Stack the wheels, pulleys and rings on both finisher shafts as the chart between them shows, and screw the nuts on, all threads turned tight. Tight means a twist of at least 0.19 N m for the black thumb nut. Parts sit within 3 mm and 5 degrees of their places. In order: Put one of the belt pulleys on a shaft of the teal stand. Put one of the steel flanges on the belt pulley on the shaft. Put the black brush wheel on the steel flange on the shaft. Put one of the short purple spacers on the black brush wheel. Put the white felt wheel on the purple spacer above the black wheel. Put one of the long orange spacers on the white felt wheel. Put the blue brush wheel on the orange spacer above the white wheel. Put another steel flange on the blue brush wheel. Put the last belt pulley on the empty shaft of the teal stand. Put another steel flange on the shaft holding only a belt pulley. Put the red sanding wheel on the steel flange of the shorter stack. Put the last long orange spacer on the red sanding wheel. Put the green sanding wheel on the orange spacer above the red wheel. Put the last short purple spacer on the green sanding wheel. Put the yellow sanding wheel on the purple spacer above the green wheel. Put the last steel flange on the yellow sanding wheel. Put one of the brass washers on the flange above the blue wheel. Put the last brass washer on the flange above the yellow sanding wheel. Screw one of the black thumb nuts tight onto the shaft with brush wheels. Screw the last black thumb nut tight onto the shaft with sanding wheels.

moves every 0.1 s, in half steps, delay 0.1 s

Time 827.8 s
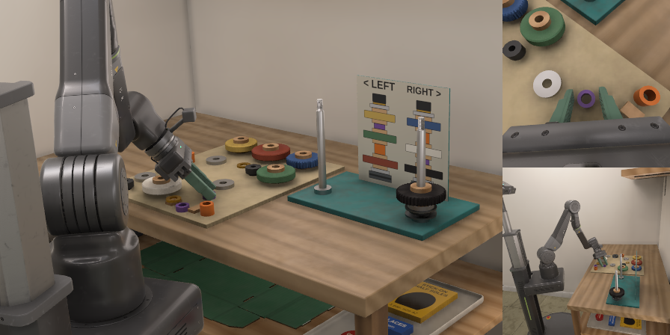C519 R471653659564577504506500400033e428526617

hold
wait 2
R500480497
R506458495
R529438485500504500500
R554430473500508500500
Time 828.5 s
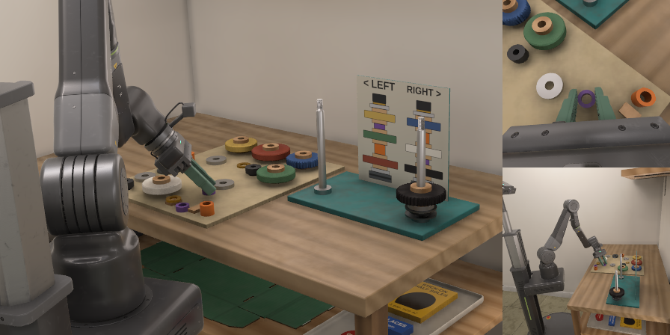C519 R471649659564577504506500400027e428524614

R573432465500508500500
R582440460500508500500
R588446457501510499500
R589450456500512497500
R589454456499512499500
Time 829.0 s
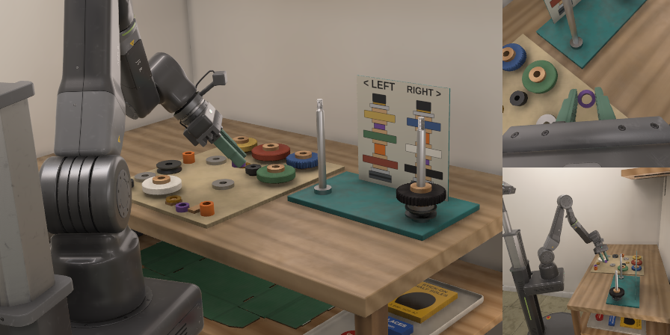C519 R490632650564577499498500400027e438514599

R590456457499510499500
R590458457501510499500
R590458457501512499500
R589458456499512499500
R589458456499510499500
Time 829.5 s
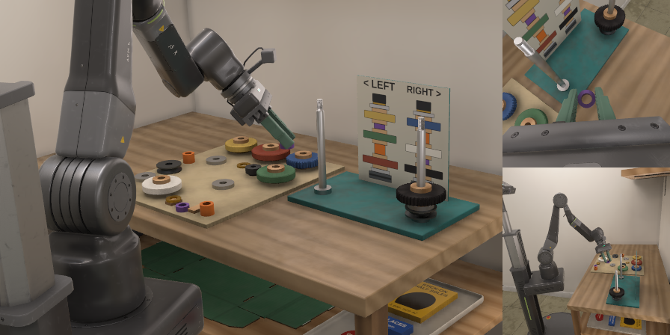C519 R515621639563577493488500401027e447510588

R589458456499510499500
R590456457501510499500
R590456457501510499500
R589458456499512499500
R586460458499512499500
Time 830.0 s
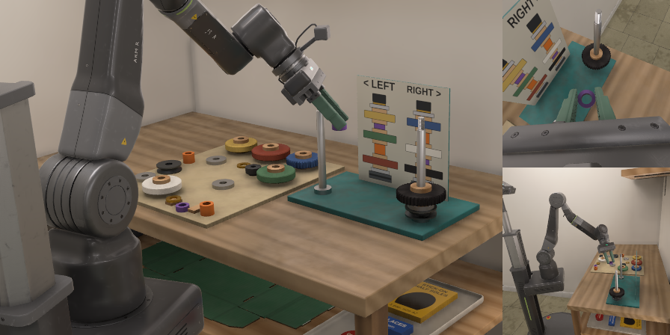C519 R539610627562577487479500402027e454509582

R583462461499510499500
R580466461500510500500
R576472462500508500500
R570478465500508497500
R560486471500508497500
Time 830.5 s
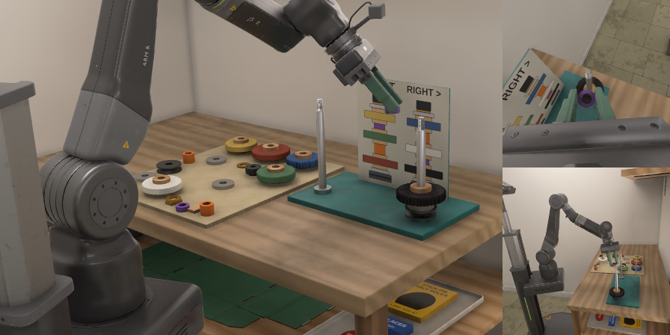C519 R562601617560577481470500405027e463511580

R539502481
R518514490
R502512496
hold
hold
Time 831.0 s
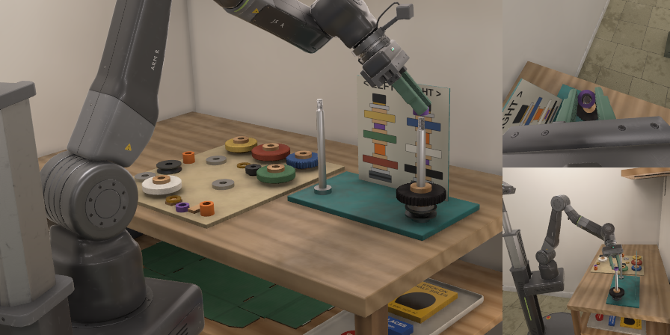C519 R571602613561577478466500406027e469513581

hold
R499498499
R499498499500502500500
R500502497
R501506499
R501512499
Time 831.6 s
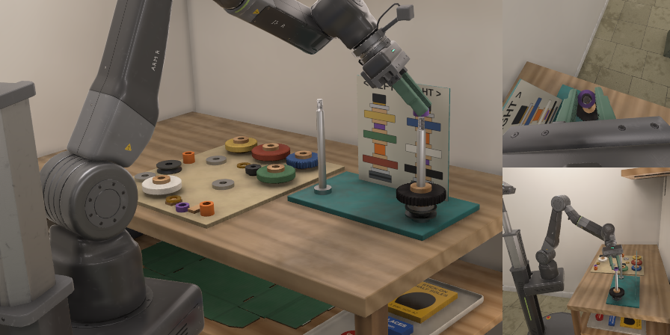C519 R572603612560577478466500406027e469514581

R499516499
R497520497
R496524498
R497526500
R497526500
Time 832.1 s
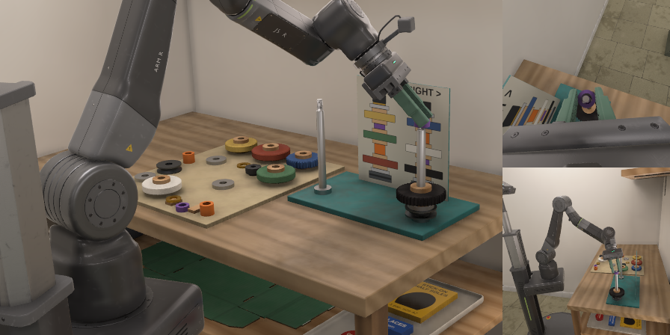C519 R572608612560577478466500406027e471515583

R499530499
R499538499
R497546497
R499550499
R499560499
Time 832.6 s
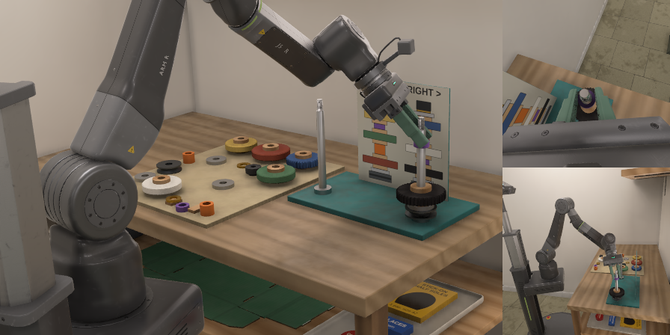C519 R572618612560577478466500406027e475518586

R499564499
R497560500
R496546498
R497530497
R497518497500500500511
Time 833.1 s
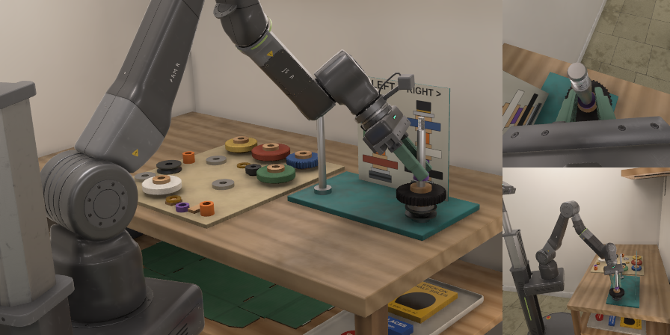C519 R572633612560577478466500406026e482524590

R499510499
R499504499
hold
hold
R497498500
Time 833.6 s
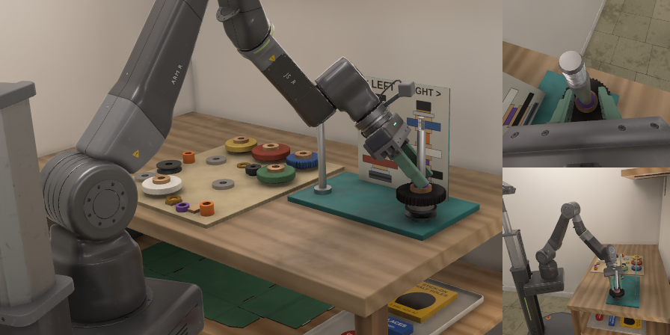C519 R572636612560577478466500406037e484525591

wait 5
R494496500
hold
hold
hold
R483486505
R462476512500498500512
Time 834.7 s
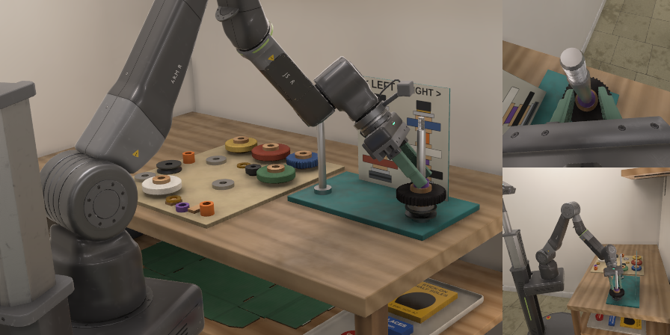C519 R571636613560577478466500406037e483525591

R435468523500496500500
R414472533500492500500
R402478544500490500500
R398486545500488500500
R398494545500486500500
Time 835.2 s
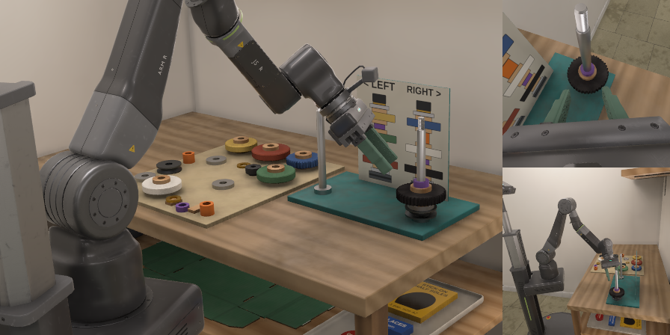C519 R554629620562577481471500404049e471518591

R398498545500486500500
R399504546501486501500
R398504548501484501500
R399506546500484500500
R399506546500484500500
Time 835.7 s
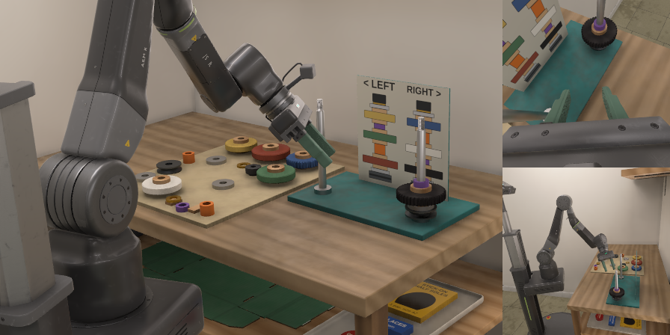C519 R527629632564576490484500401049e456514592

R399508546500484503500
R399508546500484503500
R399506549500484500500
R399506549500484500500
R399508546501484501500
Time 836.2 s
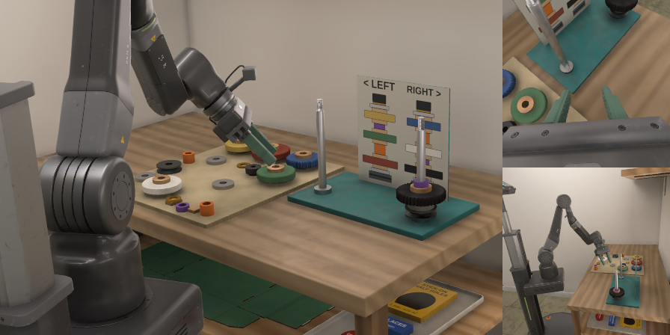C519 R500631645565576499498500400049e443513596

R399508546501484501500
R401506545499484501500
R402506547499484501500
R404508545501486501500
R408512541501486501500
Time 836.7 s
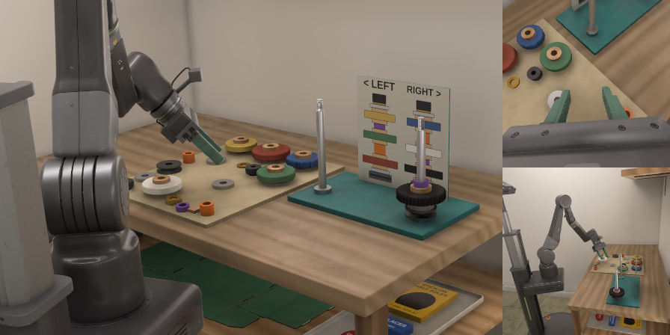C519 R474633658564576508513499401049e430515600

R414512542501486501500
R418516538500486500500
R427522533500488500500
R439528528500490500500
R461532519501494501500
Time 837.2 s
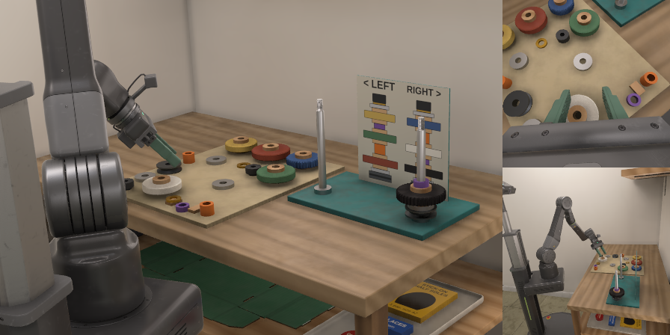C519 R451637669563576516525500403049e418519606

R481534509501496501500
R494522502
hold
hold
hold
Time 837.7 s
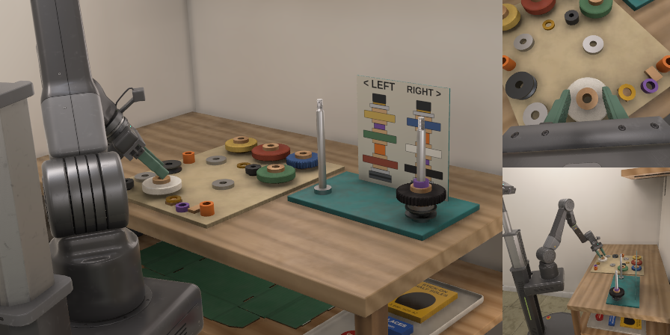C519 R445644672562576518528500404049e414523611

hold
hold
R503498497
hold
R503500497
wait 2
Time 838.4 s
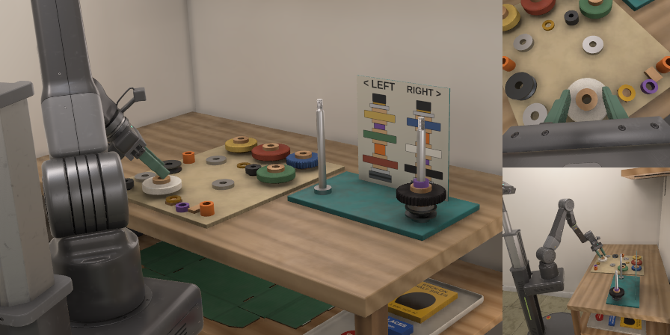C519 R445644672562576518528500404049e414523611

R501506499
R501514499
R501514499499500501500
R500510497499500501478
R500506497500500500500
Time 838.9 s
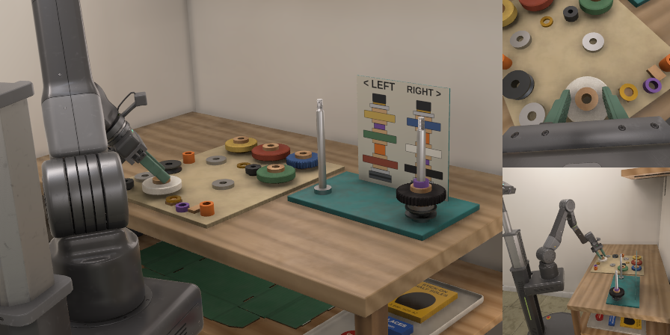C519 R445646672561577518529500404049e414524613

hold
hold
hold
hold
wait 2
R503478497
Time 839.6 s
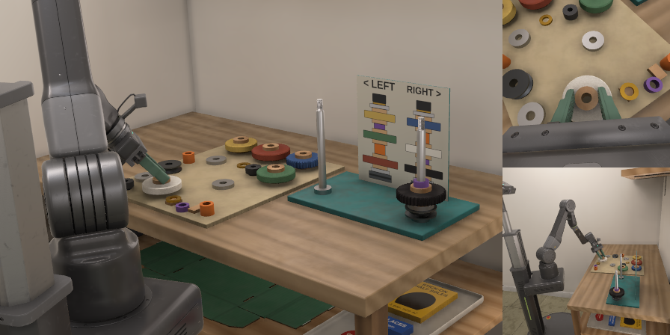C519 R445647672562577518529500404036e414525613

R510458494500502500500
R532440482500506500500
R557432471500508500500
R579434462500510500500
R589446456501512499500
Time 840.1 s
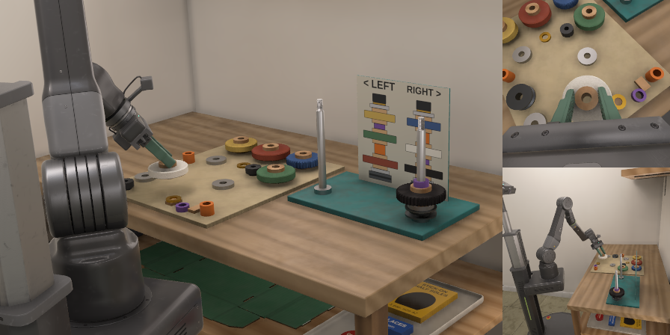C519 R452636669562577516525500403036e419518605

R592454456501514499500
R593458455500514500500
R595460453500514500500
R596464452499514499500
R596466452500514497500
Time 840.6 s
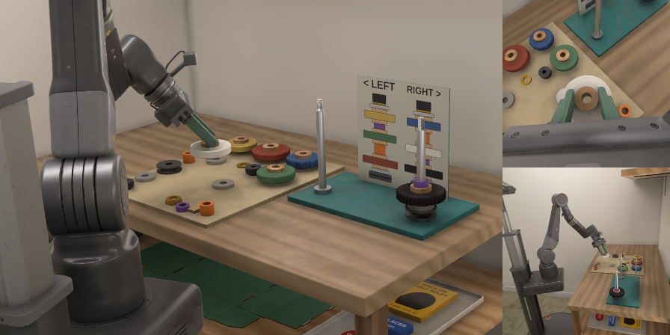C519 R476624658563577509514500401036e431511592

R595466453500514497500
R595464453500516500500
R593464455500516500500
R595464453499514499500
R595464453500514497500
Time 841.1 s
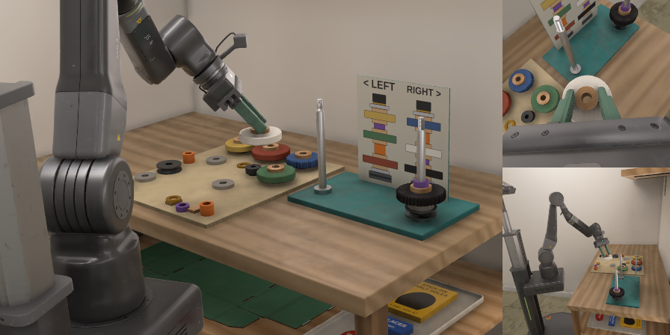C519 R502615645563577500500500400036e440507583

R593464455501514499500
R592464453500514500500
R594464452499514499500
R593464455499514499500
R593464455500514497500
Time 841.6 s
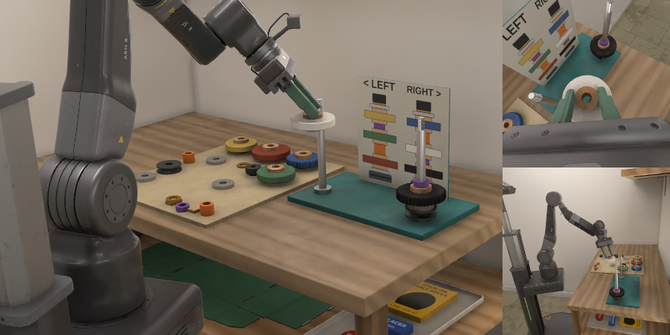C519 R527605633563577492488500401036e447507578

R592464456500514497500
R590466457500514500500
R588470457500514500500
R583474458499512499500
R579476459500512497500
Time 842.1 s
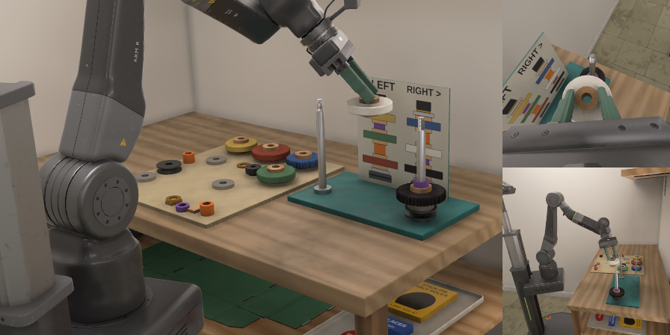C519 R552597621561577484475500403036e456508577

R572482463500510497500
R563490468500510500500
R541506480
R519516488
R503512495500502497500
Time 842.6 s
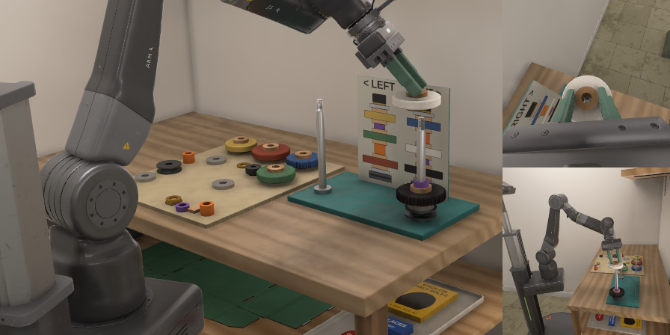C519 R570594613560577478466500406036e466512579

hold
R497498500500500500500
hold
hold
hold
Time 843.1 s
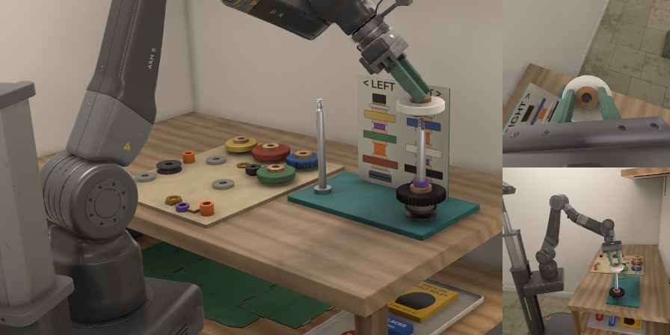C519 R571596613560577478466500406036e467512580

hold
R494498500
R493498501
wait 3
R500500497
R504506496
R503512497
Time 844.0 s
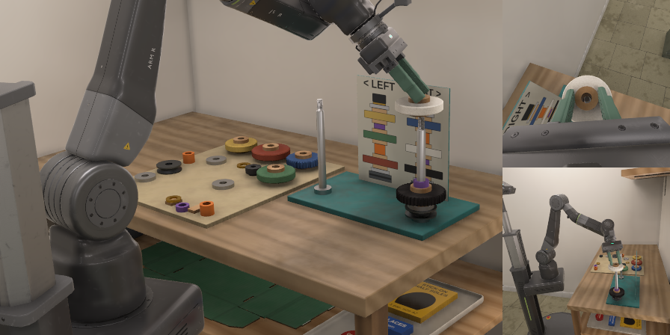C519 R570596613560577478466500406036e467512580

R499516499
R497520500
R499524499
R497526497
R496526498
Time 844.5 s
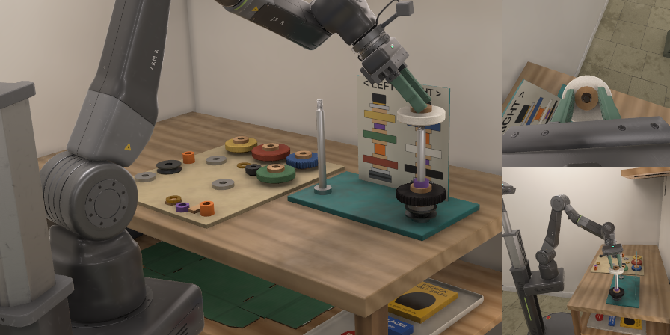C519 R571601613560577478466500406036e469513581

R497530500
R499538499
R499544499
R496546498
R496548498
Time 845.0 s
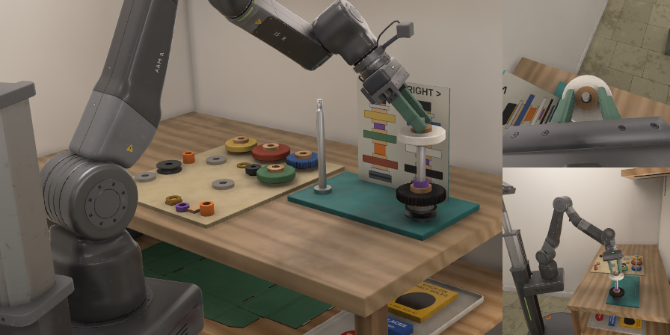C519 R571611613560577478466500406036e472516584

R496548498
R497546497
R497542500
R496530498
R496520498500500500512
